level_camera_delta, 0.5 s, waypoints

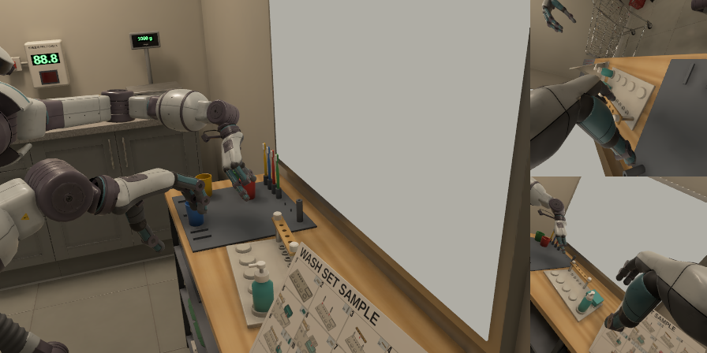R -191 415 845, 34 89 31, 67 -46 58, 85, tips 21 5 153, 33 111 155, 9 111 154. L -83 590 1443, 48 88 -2, 12 -4 99, 85, tips 21 14 152, 22 -129 153, 8 -55 93. Base. Camera 762, -2 36 93, 100 5 0

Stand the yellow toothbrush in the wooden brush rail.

R500500500500500500499t500500500i500500500m500501500 L498502562499497491482t500489501i499519502m500500500 B500500500
